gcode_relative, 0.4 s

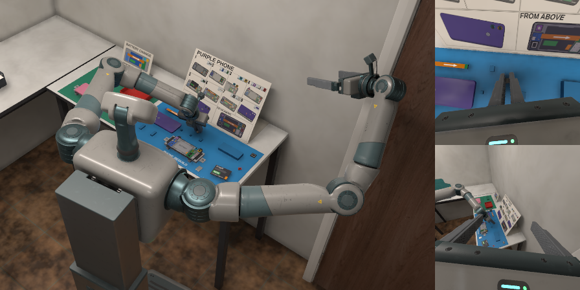R 591 -429 594, 44 78 -44, 83 -54 -13, 128. L 698 102 19, 43 3 -90, 8 -100 0, 11. Base. Camera -727 -650 1537, 64 29 -71, 46 -89 5

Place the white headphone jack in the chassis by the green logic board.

T2 G91 G1 X-3.3 Y-0.7 Z11.8 A0.0 B0.0 C0.0 S8.2
